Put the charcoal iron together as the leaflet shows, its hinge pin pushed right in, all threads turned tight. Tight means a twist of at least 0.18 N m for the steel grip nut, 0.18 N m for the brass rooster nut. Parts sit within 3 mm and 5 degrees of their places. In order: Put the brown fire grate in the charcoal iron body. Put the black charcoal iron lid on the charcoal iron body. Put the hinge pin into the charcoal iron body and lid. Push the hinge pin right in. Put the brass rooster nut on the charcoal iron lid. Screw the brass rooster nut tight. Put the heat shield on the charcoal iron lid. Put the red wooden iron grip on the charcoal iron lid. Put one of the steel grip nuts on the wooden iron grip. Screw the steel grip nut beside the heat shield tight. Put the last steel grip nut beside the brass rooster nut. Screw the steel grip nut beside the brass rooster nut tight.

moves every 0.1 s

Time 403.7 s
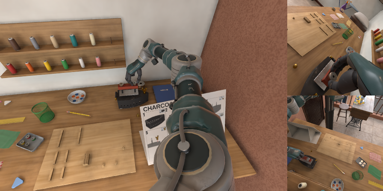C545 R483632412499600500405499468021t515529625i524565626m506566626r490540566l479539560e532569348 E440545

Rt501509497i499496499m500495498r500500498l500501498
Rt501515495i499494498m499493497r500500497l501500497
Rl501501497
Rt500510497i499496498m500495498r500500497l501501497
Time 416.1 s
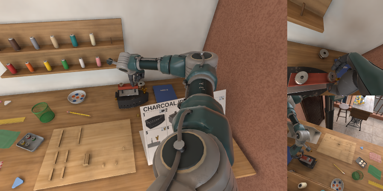C545 R483632411500600499531501595035t515522625i524572625m506572625r490540564l479539559e544565345 E440545

R501500498500450501500r500500502
R500500499500451501500
R500500498500454501500
R501499498499457501500
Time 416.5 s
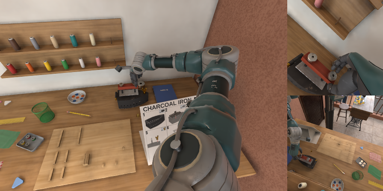C545 R483632411500600499467501594035t515522625i524572625m506572625r490540566l478539560e555558341 E440545

R501499498499461501500
R501498499500464501500
R500499499500467501500
R500499499500468501500
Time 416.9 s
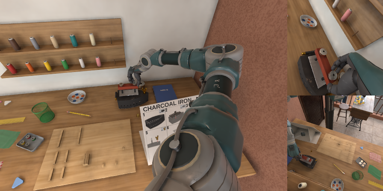C545 R483632411500600499427501568035t515522625i524572625m506572625r490540566l478539560e556557340 E440545

R500499499500467501500
R500498499500466502500
R499498499500463502500
R499498498500457501500
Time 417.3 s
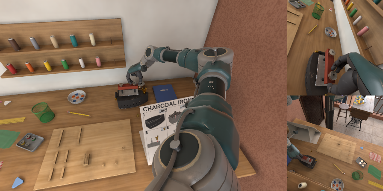C545 R484632412500600499405500533035t515522625i524572625m506572625r490540566l478539560e552560342 E440545

R499497499500454501500e458522515
R500498499500454501500
R499497499501462501500
R500499496500479500500
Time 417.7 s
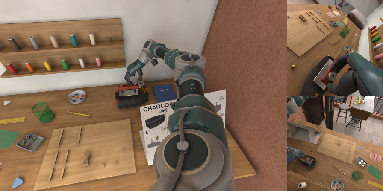C545 R483632412498600500405499469035t515522625i524572625m506572625r490540566l478539560e535568347 E440545

R501499496500493499500
hold
hold
Rt500503500i500497500m500498500
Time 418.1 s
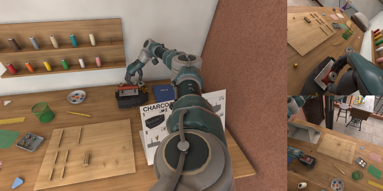C545 R483632412499600500405499467035t515522625i524572625m506572625r490540566l478539560e532569348 E440545

R500500498t500506500i500495500m500493500
Ri500495500m500490500
Rt500505500i500494500m500495500
Rt500505500i500495500m500501500
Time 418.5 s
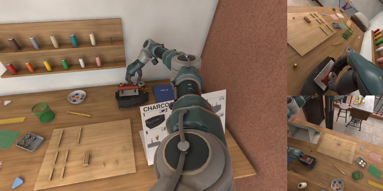C545 R483632412499600500405499467022t515528625i524565626m507565626r490540566l478539560e532569348 E440545

Rt500501500i500499500m500498500
Rt500505498i499498499m500495499r500500499l501500499
Rt501509497i499495498m499492498r500500497l501500497
Rt501510497i499494498
R501499497500502500500t501510497i499494498m500493497r500500497l501500497
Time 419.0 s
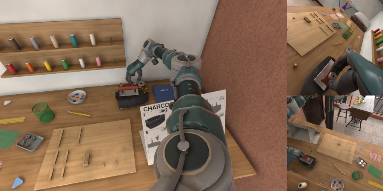C545 R483632412499600500405499468019t515530624i524565625m506564626r490540563l479539557e532569348 E440545

R501499497500512500500t501508498i499495499r500500497l501500497
R502499497500523500500m500495498
R502499497501529500500t501510498i499495499m500494498r500500497l500500498
R502500497501530500500t501512497i499494498m499493497r500501497l500500498
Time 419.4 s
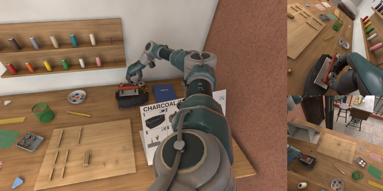C545 R483632412499600500400499498019t515531624i524564625m506565626r490540560l479539554e543566345 E440545

R501500497500531500500t502512497i499493498m500491497l500500498
R501500498500531500500t502512496m500491496r500501498l500501498
R501500498500531499500r500501498
R501500498500531499500l500501499
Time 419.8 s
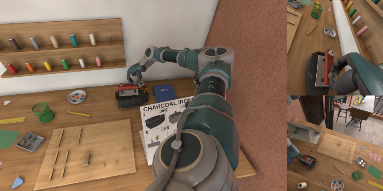C545 R483632412499600499406500534018t514532624i524564625m507565625r490541557l479540552e553560342 E440545

R501500498500531499500
R502500498501531500500r499501499l500501499
R502500498501531500500
R502500498501531499500
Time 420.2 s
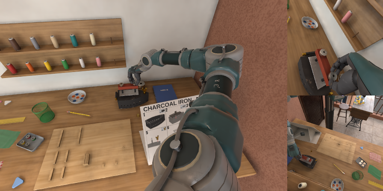C545 R483632412499600499432500573018t515531623i524565625m507564625r490542556l478541551e557557340 E440545

R501499498500531499500
R501499498501531499500
R501499498501531500500
R502499499501531499500
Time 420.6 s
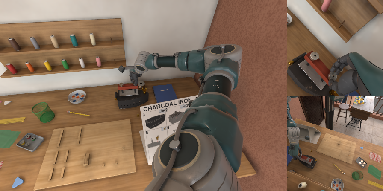C545 R483632411499600499468500595018t516531624i524565625m507564625r490542556l478542551e556557340 E440545

R502499499500531499500
R501498499500531499500
R501498498501531500500
R501498499501531500500
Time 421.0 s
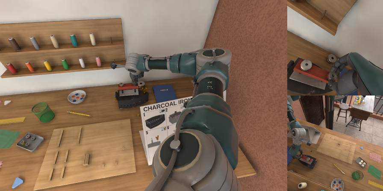C545 R483632411499600500511500599018t516531624i524565625m507563624r490542556l478542551e551561342 E440545

R501498499500530499500m499494498r500501500e478511509
R500498499500530499500
R500498499500530499500
R501498498500530500500
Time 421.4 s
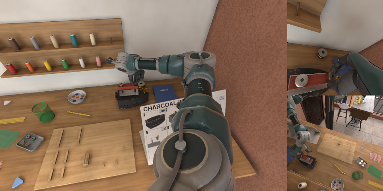C545 R483632411499600499550501586018t516530624i524564625m506562624r490543556l478542551e543566346 E440545

R501498498500530500500
R500498498500529499500
R500498498500519499500
hold
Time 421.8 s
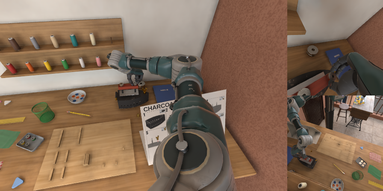C545 R483632411499600499575501566018t515530624i524564625m506562624r490543556l478542551e534570347 E440545

hold
Rt500510497i499495498m500497499
R501498499t500503499i500498499m500499499
Rt500499500i500501500m500501500
Rt500499500i500502500
Rt500499500i500502500m500502500
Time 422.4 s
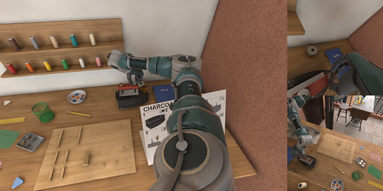C545 R483632411499600499575501566021t515527624i524565625m506563624r490543556l478542551e533570347 E440545

Rt500499500i500503500m500503500
Rt500495500i500505500m500507500r500499501l500499501
Rt500495500r500497503l500499504
Ri500503500m500505501r500498506l500499503
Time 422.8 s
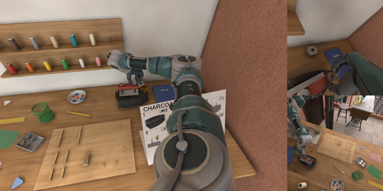C545 R483632411499600499575501566029t515524624i524569625m506567624r490542557l478541552e533570348 E440545

Rt500499500r500500505l501499505
R500499498500497500500r500500503l501499504
R501499498500481500500r500500502l501499504
R502499498500463500500i499501500r500500502
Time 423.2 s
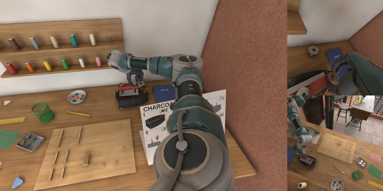C545 R483632411499600499569501572033t515522624i524571625m506571625r490540563l479539558e536569347 E440545

R502499498500453501500m501501500r500500502
R502499498500451501500r500500502l500500501
R501500498500450501500r500500502
R500500498500450501500
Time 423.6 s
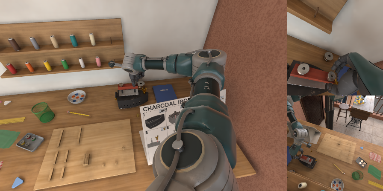C545 R483632411500600499518501598034t515522624i523571625m507571625r490540565l478539559e550562343 E440545

R500500498499453501500
R501499498499456501500
R501499499500460501500
R501499499500464501500
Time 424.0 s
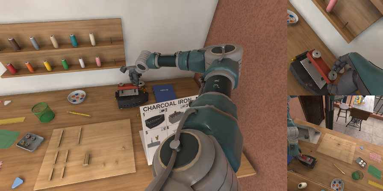C545 R483632411500600499450501587034t515522624i523572625m507572625r490540566l478539559e556557340 E440545

R500499499500467501500
R500498499500468501500
R500498499500468501500
R499498499500467501500
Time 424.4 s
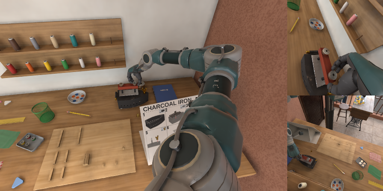C545 R484632412501600499417501556034t515522624i523572625m507572625r490540566l478539559e555558340 E440545

R499498498500463501500
R499498498500456502500
R499498499500453502500e460522514
R499498500500453501500
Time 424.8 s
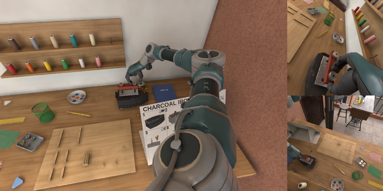C545 R483632412499600500400499503034t515522624i523572625m507572625r490540566l478539559e546564344 E440545

R499497499500460500500
R500499496500477500500
R501499496
hold
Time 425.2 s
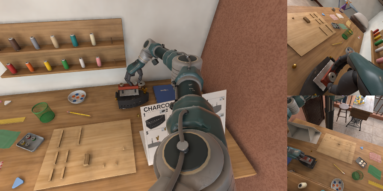C545 R483632412499600500405499467034t515522624i523572625m507572625r490540566l478539559e533569347 E440545

R502499497500500499500
hold
Rt500501500m500498500
R500500498t500507500i500494500m500493500
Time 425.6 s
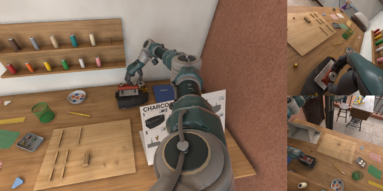C545 R483632412499600500406499467034t515522624i523572625m507572625r490540566l478539559e532569348 E440545

Rt500510500i500490500m500495500
R500500498t500504500m500495500
Rt500503500i500499500m500499500
Ri500499499m500498499
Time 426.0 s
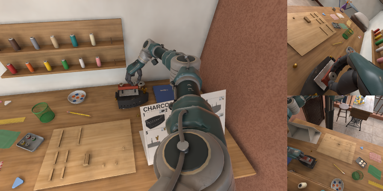C545 R483632412499600500405499467022t515528624i524565626m507566626r490540566l478539559e532570348 E440545

Rt501508498i499497499m499497499r500500498l501500499
Rt501513496i499493498m499494497r500500497l501500497
R501499497t501509498i499494499m500496499
Rt500509498i499493499m500496499r500500497l501500497
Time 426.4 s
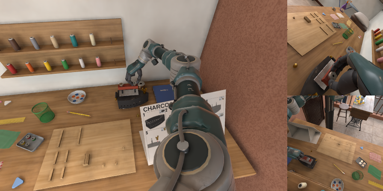C545 R483632412499600500405499467019t515531624i524565625m506565625r490540563l479539557e532570348 E440545

Rr500500497l501500498
R501499497500509500500l501500498
R501500497500521500500r500500497l500500498
R501500497500529500500
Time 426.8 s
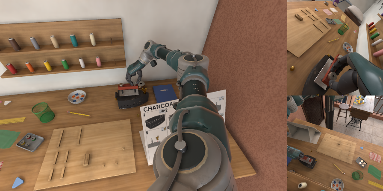C545 R483632412500600500401499485019t514531624i524564626m506565625r490540560l479539554e538568347 E440545

R501500497500531500500t502511497i499494498m500496498r500501497l500500498
R501500497500531500500t503512496i499493498m500494498l500501498
R501500497501530500500t504514496r500501498
R501500498501530499500l500501499
